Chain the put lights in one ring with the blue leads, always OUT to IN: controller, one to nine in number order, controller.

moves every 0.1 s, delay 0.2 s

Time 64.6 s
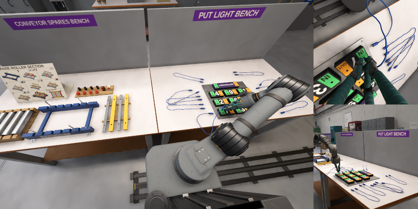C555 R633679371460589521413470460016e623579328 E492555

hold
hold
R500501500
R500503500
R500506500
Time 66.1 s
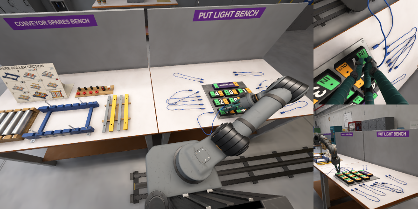C555 R633682371459589522413470460016e624581329 E492555

R500512499
R500512499
hold
hold
hold
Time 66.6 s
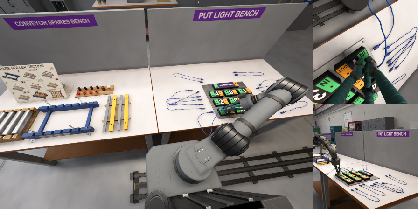C555 R633683371459588523413470460016e625582329 E492555

hold
hold
hold
R500504499498499499513
R500501500
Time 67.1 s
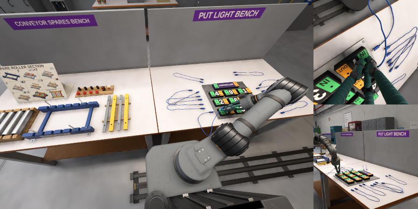C555 R633683371459588523413470460016e625582329 E492555

R499499501499500499500
R499498500
R502496499
R504490498
R504479497500499498500
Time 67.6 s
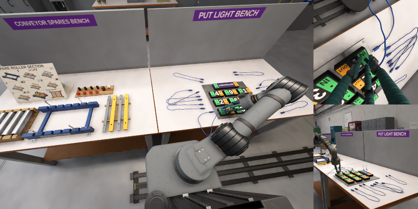C555 R633683370460589522413470460029e624581328 E492555

R502469497501499496500
R495462498502497491500
R488459499502495486500e464451487
R481467501502492480500e453450488
R478479501501490475500
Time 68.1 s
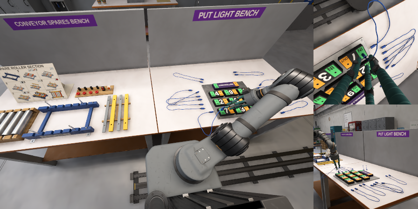C555 R632666369471593523412483456029e614564323 E492555

R478491501500490473500
R479498501500490473500
R484501500499491479500
R489501501498494485500
R494501501498496488500
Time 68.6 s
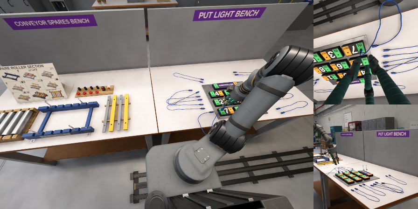C555 R621660370512597523423524441029e587546321 E492555

R494501501498496489500
R492501500498496489500
R493500501498497490500
R494500501497498492500
R496500501497499493500
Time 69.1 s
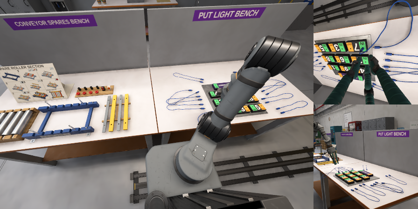C555 R617660371530593523434537435029e572544327 E492555

R497500500498499492500
R496500499498499492500
R495499499498499492500
R497499498498499493500
R498499498497499493500e480507502
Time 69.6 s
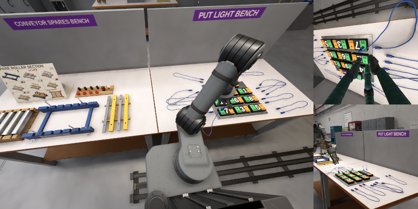C555 R614660371540589522441543431029e557547333 E492555

R498500499497498492500
R495501500497497490500
R491500499496497487500
R489499499495497484500
R488501500494496482500
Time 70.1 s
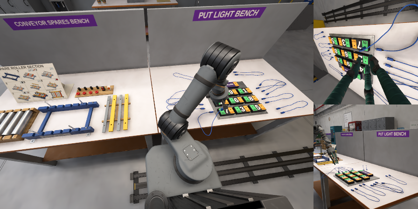C555 R610661371553583520452548426029e544553332 E492555

R486505501492496479500
R482510502491495476500
R479522503490496477500
R478533502491497480500
R479541501492498484500
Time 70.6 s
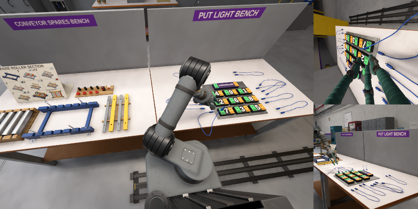C555 R602666372578560515478550416029e529569337 E492555

R482542500494499487500
R486532500495499490500
R491520500497499494500
R496509500
hold
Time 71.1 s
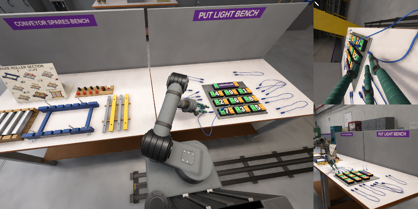C555 R593684372590543512490544411029e522595350 E492555

hold
hold
hold
R509503499
R519507499
R529511500
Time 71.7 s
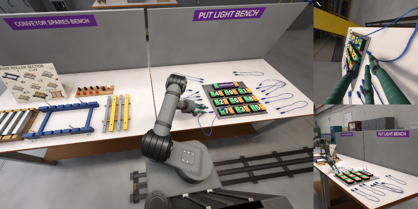C555 R593684372589543512491544411029e522596350 E492555

R533514501501500501500
R527514500
R516512501
R507508501500500500500
R503505500
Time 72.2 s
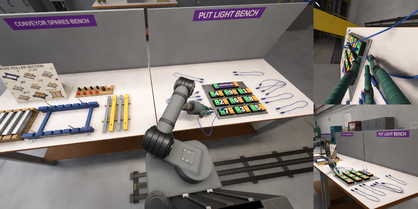C555 R607691372589544512490545411029e534602350 E492555

hold
R501502500
hold
hold
R501503500500500501490
R502504500500499501490
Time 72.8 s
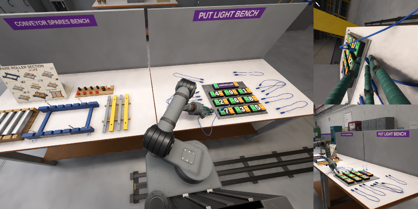C555 R609692372589543511490545411029e535603351 E492555

R502504501500499501490
R502503502501499501484
hold
R500502501500500500500
hold
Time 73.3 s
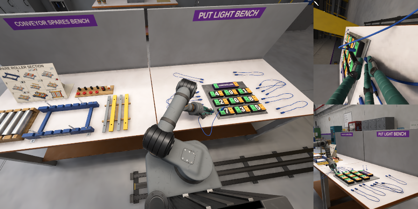C555 R609693372589544512490545411017e535603350 E492555

hold
R500498501
R501492501501500501500
R504480502503503503500
R507468503506506506500
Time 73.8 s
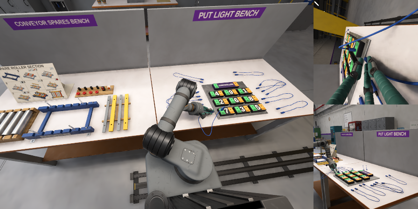C555 R609692372589544512489545411016e535602350 E492555

R511457504510511511500
R516451505513516514500
R520453507515519516500
R524460510517520517500
R531473513518520519500
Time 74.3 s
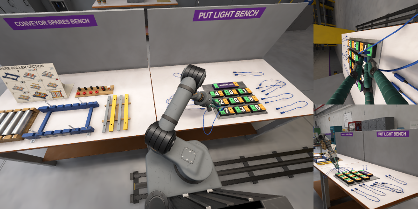C555 R616669374580560503460556428016e539575347 E492555

R537485515519520520500
R542494518519521520500
R544498519520522520500
R544500518520521520500
R544500517521521520500
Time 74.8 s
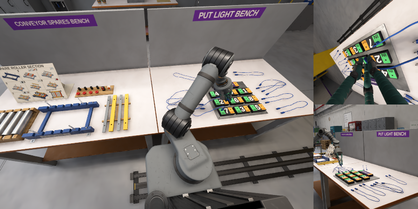C555 R635661382554584500419552472016e562562349 E492555

R544501517521521520500
R544501518521521520500
R544501518521522520500
R543502518522522520500
R541505517521520519500
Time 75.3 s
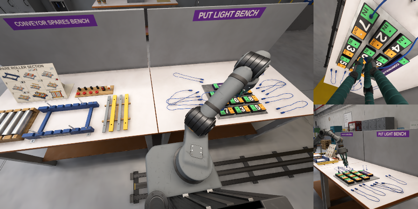C555 R659661391525596516405520524016e596570346 E492555

R538509516519519517500
R530517513516516514500
R522524510513512510500
R513523507508507506500
R506517504504504504500
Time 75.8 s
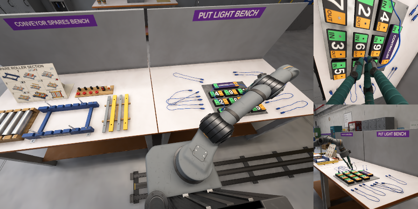C555 R677667398507591540417483553016e621593338 E492555

R502509502502502502500
hold
R499501500
R499501500
hold
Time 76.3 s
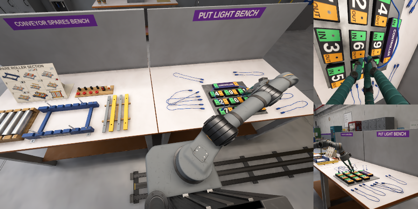C555 R679672399505590544420478555016e624599337 E492555

hold
R501505499
R502510499
R502514499
R502515500
R501512500
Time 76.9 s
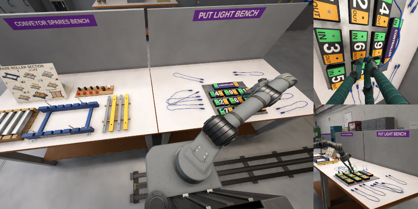C555 R679675399505590543420478555016e625602337 E492555

R500507500
hold
hold
hold
hold
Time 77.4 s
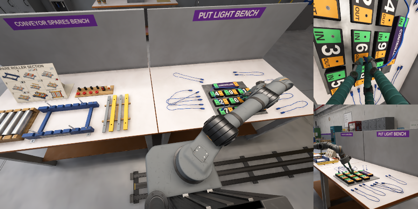C555 R679679399505590544420478555016e625604337 E492555

hold
R501501500
hold
R501503500
R500505500
R499509499
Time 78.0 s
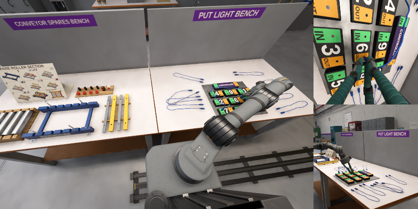C555 R679680399505590543420478555016e625605337 E492555

R498513499
R498515499
R497517499
hold
hold
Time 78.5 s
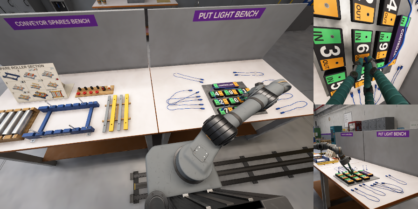C555 R680682399506589545420477555017e626606338 E492555

hold
R499507500497500501512
R500502500
R501498501
R500496499500500500500
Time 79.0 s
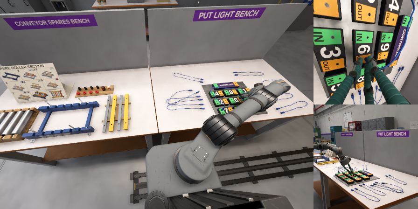C555 R679683399505590544420478555025e625606337 E492555

R499494498
R499489496
R497477494499498498500
R493465492498496494500
R483458494496491488500
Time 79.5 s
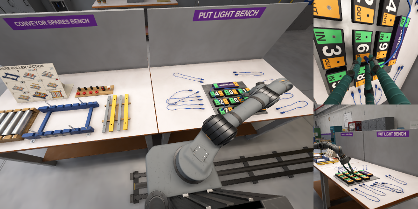C555 R679677397506590544419479555029e623600337 E492555

R472459495493487482500
R458470495490483478500e434446512
R447484494487481476500e423454511
R440494493485480474500
R439498492483481475500
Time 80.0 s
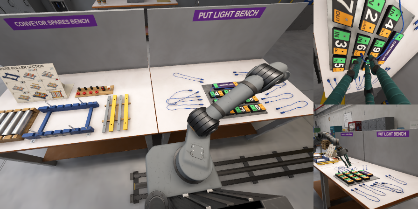C555 R662660394527589536407515533029e595570341 E492555

R445500493484484479500
R453500496485486483500
R458500495485488485500
R458500494485488484500
R457499494484488483500e445513496
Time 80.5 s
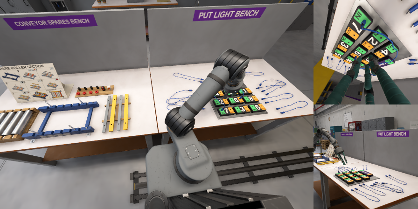C555 R634660391550583525415553496029e559563342 E492555

R454499494482489483500
R448500496478488481500
R441500495475487480500
R439501494473487480500
R442506495473488481500
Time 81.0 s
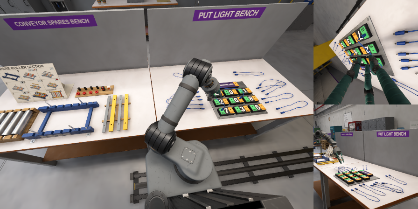C555 R606660387571570512441567455029e530570340 E492555

R452520496474490484500
R461533496477492486500
R470542497480495489500
R477543498484496491500
R486533498489497494500
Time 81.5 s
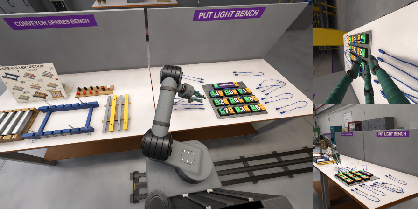C555 R582672385587550499469551420029e511587352 E492555

R491520498493498497500
R496509499
hold
hold
hold
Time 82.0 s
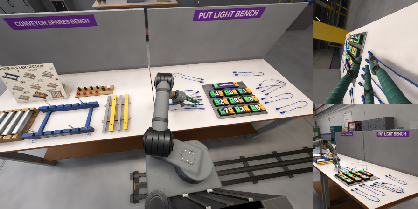C555 R578682384590544496475543413029e507598358 E492555

hold
R508505497500499500500
R517510495500498500500
R527515493501497500500
R531519493501497500500
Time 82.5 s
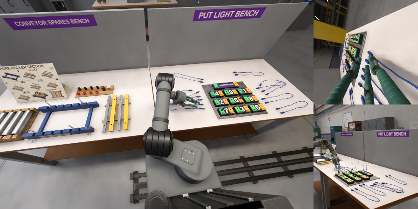C555 R581684383590544497476543413029e510599357 E492555

R525518494501498499500
R515514498
R507509500501499500500
R504505500
R501503500
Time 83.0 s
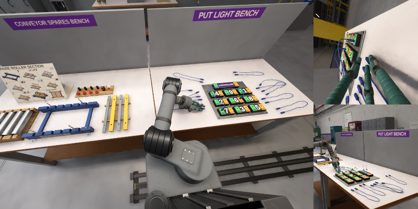C555 R592692381590544501479545413029e519606357 E492555

hold
hold
R501503500499500500490
R501504499500500501490
R501504499500500501490
R501503501500499500483
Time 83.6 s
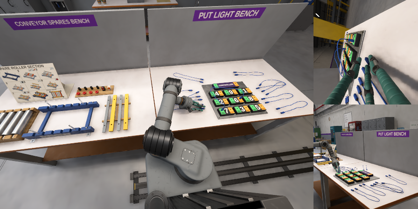C555 R592693381590543500479545413026e519606357 E492555

hold
hold
hold
R500498501
R501492501501500502500
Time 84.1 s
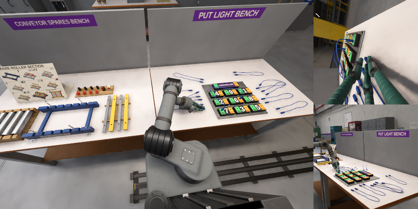C555 R593693381590544501479544413017e519607357 E492555

R504479501504504505500
R507466502507507508500
R512455502511511513500
R516449503514515517500
R520452504515517519500
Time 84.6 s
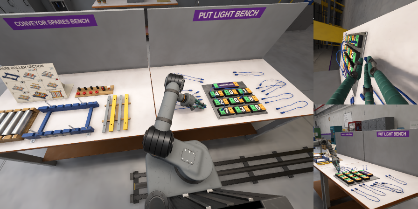C555 R594682381586552499469549418017e522589353 E492555

R523461506516518520500
R527476509517518521500
R532488511518518522500
R535496511519519522500
R537499511519519522500
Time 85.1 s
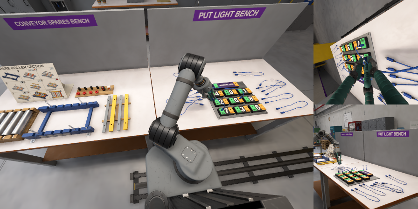C555 R607662384560580495429550451016e540566349 E492555

R537500511520519522500
R537500511520519522500e559504493
R536501511520518522500e558509490
R535501511520518522500e560514489
R535504511520518522500
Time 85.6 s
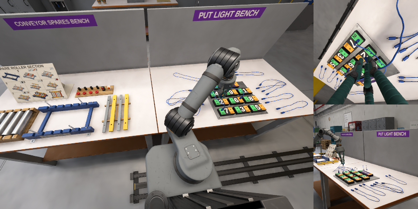C555 R626661390525596510403525496016e570565347 E492555

R533508510519517521500
R528517508517515517500
R521524507514512514500
R512523505509508509500
R506517503505505505500
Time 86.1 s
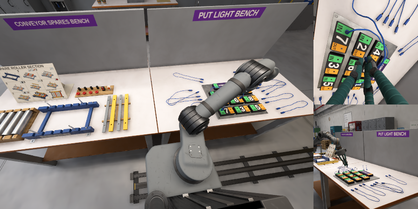C555 R643666394497593537405486528016e598578341 E492555

R502509501
hold
hold
hold
hold
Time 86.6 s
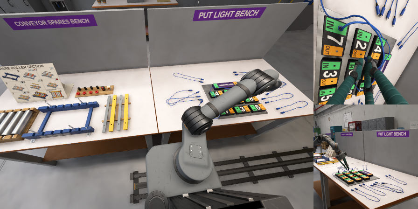C555 R646672395494590543408478533016e601582340 E492555

R500505500501500499500
R502510500502500497500
R502514499502500497500
R501514499501500497500
R501511499
R500506500
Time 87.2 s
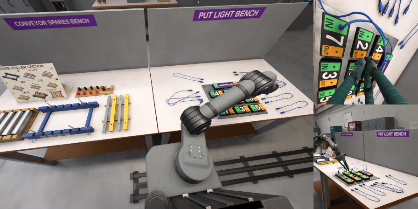C555 R647677395497589545407480532016e601584340 E492555

R500503500
hold
hold
hold
hold
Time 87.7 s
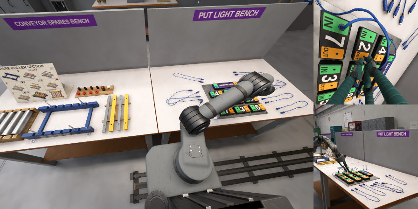C555 R647679395498589545407482532016e601585340 E492555

R500501499
R500502499
R500504499
R500505499
R500508500
R499512499
R499514499
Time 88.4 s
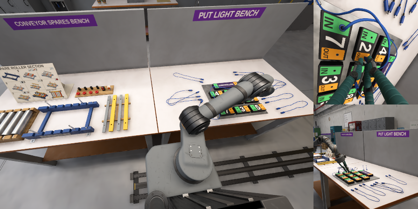C555 R647681395498589546407481532017e601586340 E492555

R498516500
R498516500
hold
hold
R499506500497500501512
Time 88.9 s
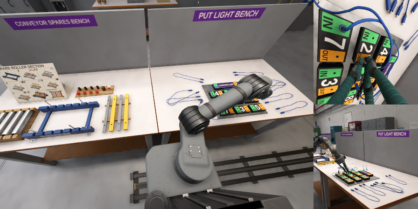C555 R647683395499588547407481532017e602588340 E492555

R500501500
R500500500498499500500
R500497500
R500494497
R500489496
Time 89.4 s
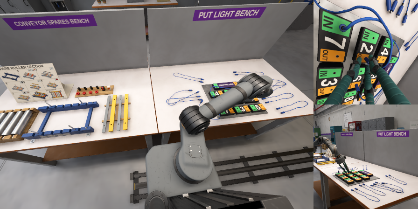C555 R647682394498589545407482532029e601587340 E492555

R500480494
R497471494
R487466499497497502500
R475467506494494503500
R461473514491491504500
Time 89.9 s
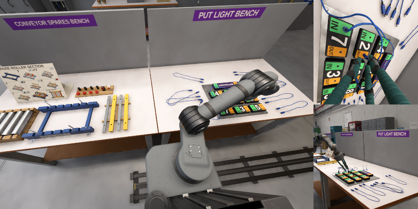C555 R644670392497590544407481531029e598578338 E492555

R449478517489489505500
R442483516487487505500
R441488511485486504500
R439494505484485503500
R437499500483483502500
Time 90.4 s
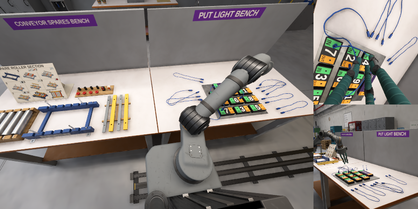C555 R618659399483596522403480515029e586570348 E492555

R436501496483482500500
R437501493482482499500
R440500486481480496500
R444498480481478493500
R448497476482476490500
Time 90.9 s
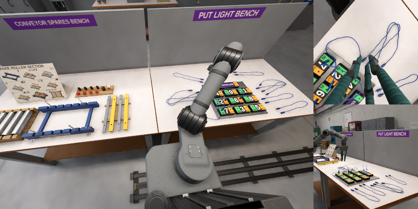C555 R585658396484598485402483489029e566567360 E492555

R454497474483475488500e441495509
R463498474485474486500
R471498475488474484500
R477498478491474483500
R480499481493473483500
